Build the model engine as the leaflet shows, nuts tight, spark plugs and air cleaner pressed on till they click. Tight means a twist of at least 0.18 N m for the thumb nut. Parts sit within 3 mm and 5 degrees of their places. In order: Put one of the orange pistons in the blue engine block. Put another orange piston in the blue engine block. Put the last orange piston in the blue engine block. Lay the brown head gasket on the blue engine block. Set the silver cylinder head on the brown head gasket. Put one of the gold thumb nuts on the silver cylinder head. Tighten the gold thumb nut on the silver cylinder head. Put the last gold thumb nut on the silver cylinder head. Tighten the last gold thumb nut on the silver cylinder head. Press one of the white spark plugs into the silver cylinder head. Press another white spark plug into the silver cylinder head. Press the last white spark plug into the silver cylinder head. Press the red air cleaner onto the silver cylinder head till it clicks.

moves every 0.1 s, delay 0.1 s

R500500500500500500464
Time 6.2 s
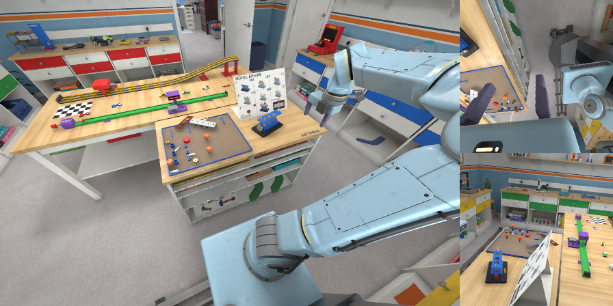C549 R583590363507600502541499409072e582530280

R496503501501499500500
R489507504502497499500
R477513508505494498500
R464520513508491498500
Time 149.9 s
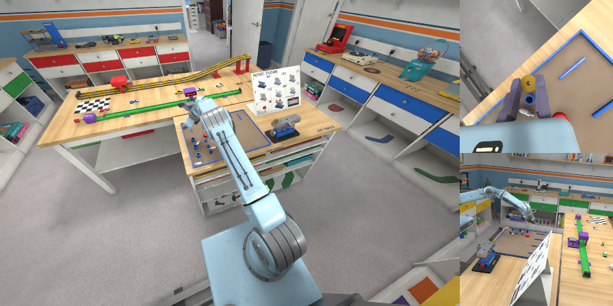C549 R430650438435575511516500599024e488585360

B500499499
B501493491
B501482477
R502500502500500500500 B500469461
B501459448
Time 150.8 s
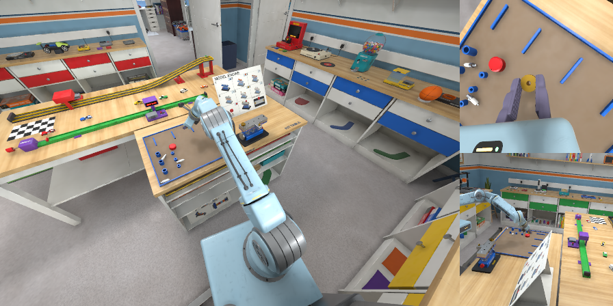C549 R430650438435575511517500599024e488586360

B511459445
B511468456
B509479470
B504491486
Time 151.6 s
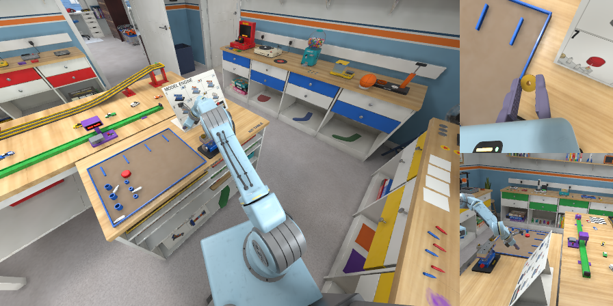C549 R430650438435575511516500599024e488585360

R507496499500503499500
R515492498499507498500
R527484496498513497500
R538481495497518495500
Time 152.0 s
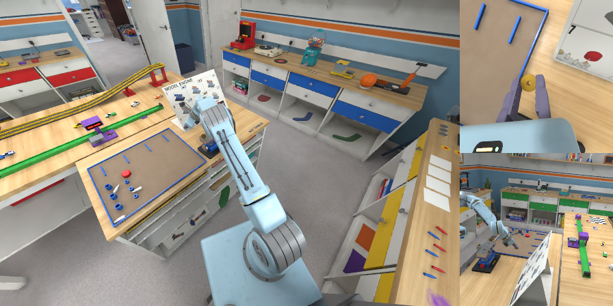C549 R433648438437576514522500598024e489581358

R548479493498523495500
R554480493498526496500
R557483493499527497500
R557486493501528498500
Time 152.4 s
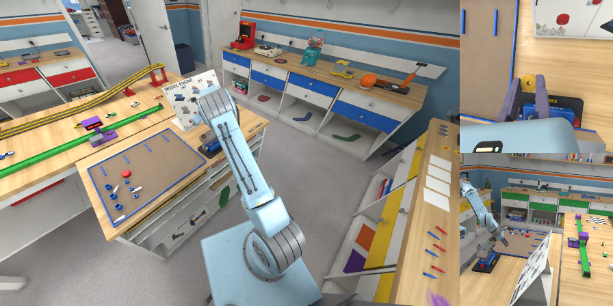C549 R453640435449581530552501585024e491563348

R558490492502529499500
R558493492503528501500
R555497493504526502500
R550500494505524503500e514485491
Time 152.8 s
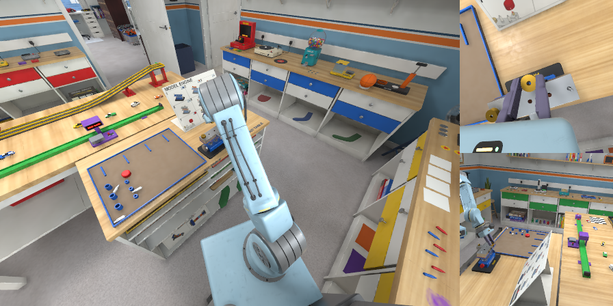C549 R478635432467580550583499556024e496550339

R535502496504517503500
R522502497503510502500
R511502499502505501500
hold
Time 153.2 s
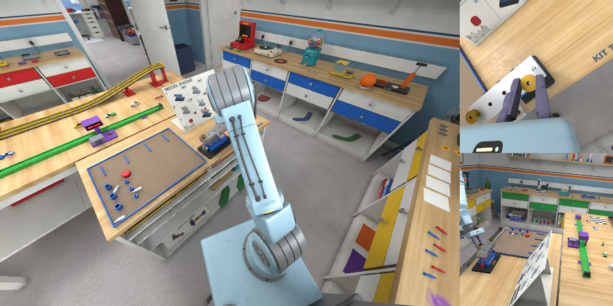C549 R495636430479575562595500532024e501545336

hold
hold
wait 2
R499500500
R498500500
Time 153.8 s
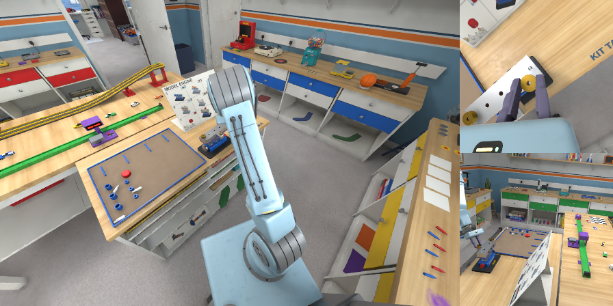C549 R496636430479575563595500531024e501545336

hold
hold
hold
R499500503
R498501507
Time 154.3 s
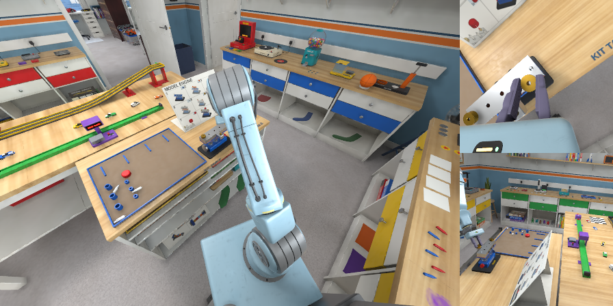C549 R495636430479575563595500531024e501545336

R496504513
R495505515
R496506512
R498506506
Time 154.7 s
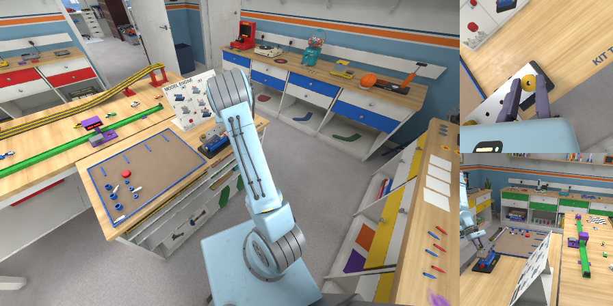C549 R494637435479575563595500531024e500548339

R499506503
R500505501499500500500
R499506500
R499503500500500500500
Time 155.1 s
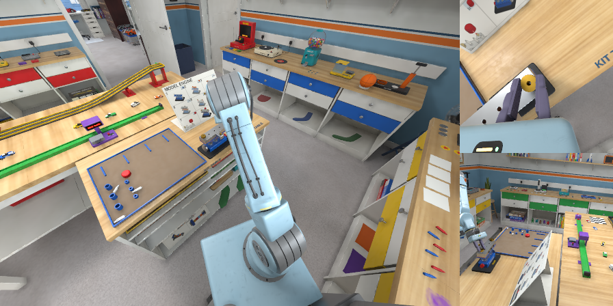C549 R493640437479575562595500531023e499551342

R499501500
hold
hold
R499501500500500500510
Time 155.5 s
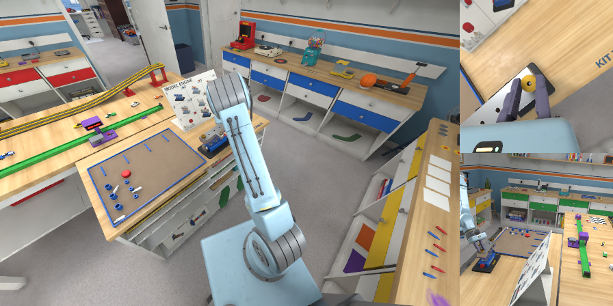C549 R493640437479575562595500531023e499551342

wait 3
R499500500
R500499500
hold
hold
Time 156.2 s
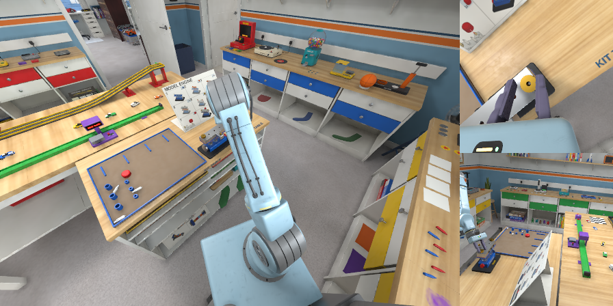C549 R493641437480575562595500531033e499551342

R500499500
hold
R500496500500499499500
R500492500500497497503
R499487500498491492500e492499494
R498485501497485487500e486502494
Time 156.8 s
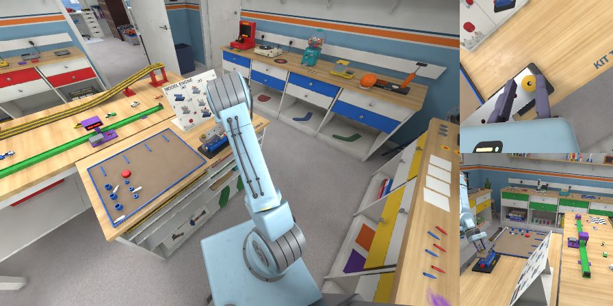C549 R493639437480576562594498533035e499550341

R497487501496479482500
R498489501494474478500
R497493501493470478500
R496495501493466478500
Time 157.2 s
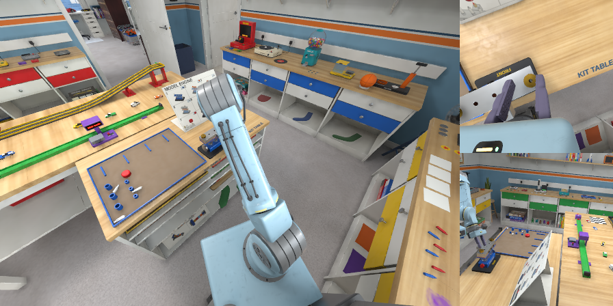C549 R492633437483584551577479560036e494552340

R497498501492465479500
R497499501492464481500
R497502501491463483500
R497503501490463485500
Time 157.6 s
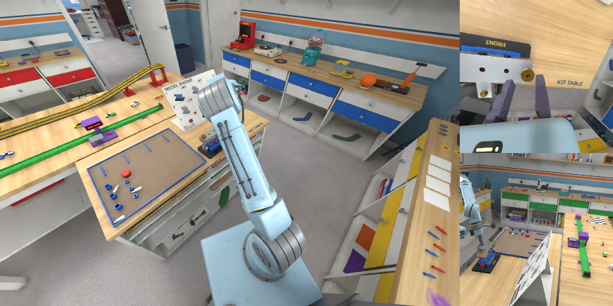C549 R490631438488594533526470592036e494556344

R496506501490463487500
R497508501489462489500
R497509500489464491500
R496511500490467493500
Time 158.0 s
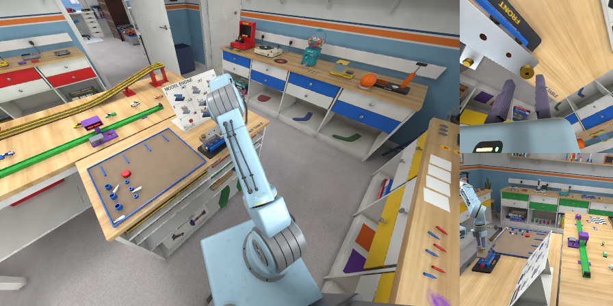C549 R489633438495599513466486593036e498564353

R497509500492475496500
R499507501495484498500
R500503500497492499500
R499502499499497500500
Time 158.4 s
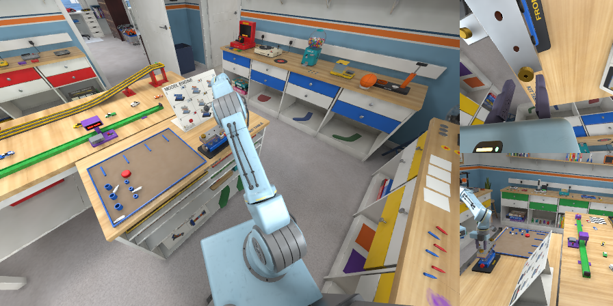C549 R488637438500600501433499574036e500572359

R500500500
hold
hold
hold
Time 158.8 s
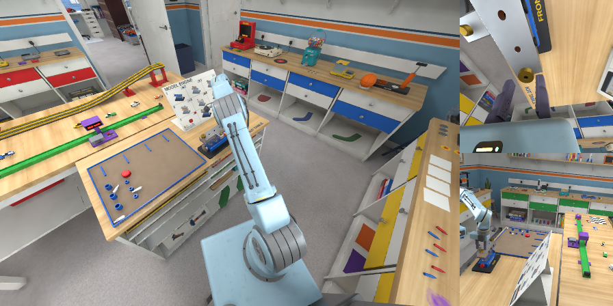C549 R488637438500600500431500572036e500573359

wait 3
R501504499500500500497
R501509498501500500500
R501511498
R502510497500500500486
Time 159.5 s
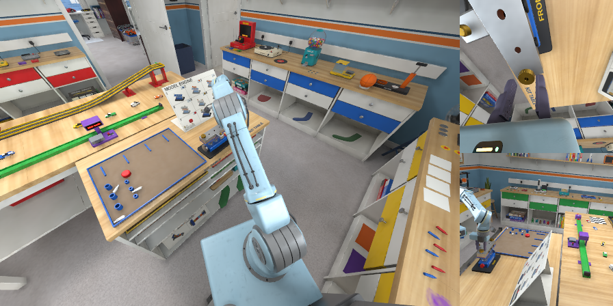C549 R488639438500600500431500572033e500572359

R502506498
hold
hold
hold
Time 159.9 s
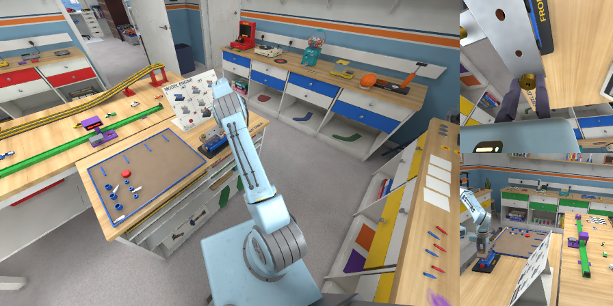C549 R488642437499600500431499572025e500572359

hold
R501502500500504500490
R503502501500524500500
R505502502500547500500
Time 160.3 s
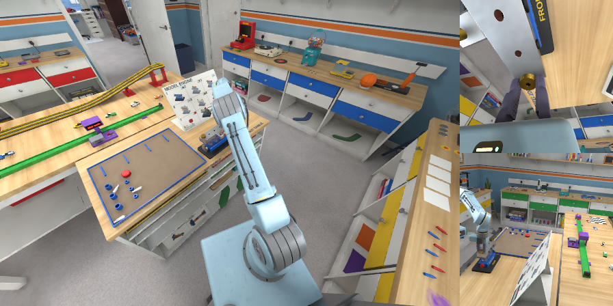C549 R489642437499600500436499576025e500572358

R506502501500558500500
R506502500500558500500
R506502499500558500500
R506502498500556500500
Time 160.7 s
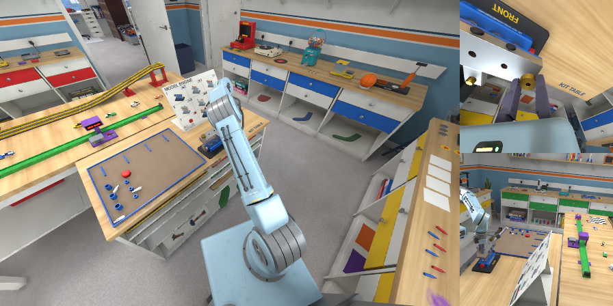C549 R491642438500600500514500599024e496574358

R504502497500543500500
R503502497500529500500
R502502498500521500500
R502502498500519500500
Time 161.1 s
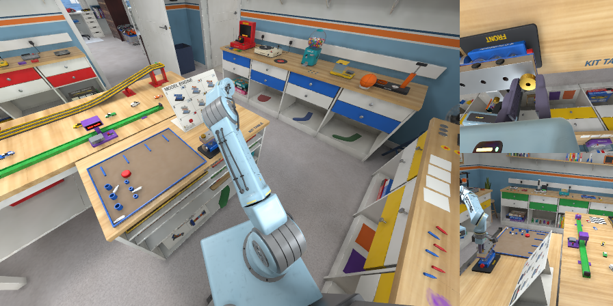C549 R493642437500600500566500575025e492576357

R501502498500519500500
R501502497500522500500
R502502496500534500500
R502502494500549500500
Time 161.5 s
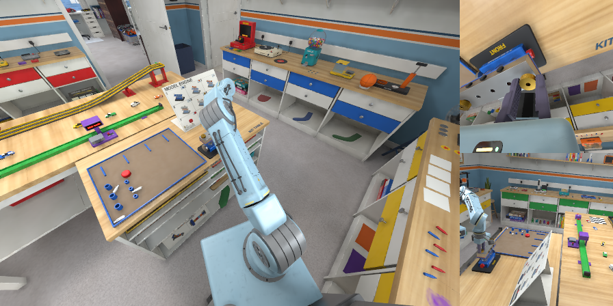C549 R493642436500600500587500550025e490576356

R501502493500558500500
R500502493500556500510e480512495
R499502495500537500508
R499502498500516500500
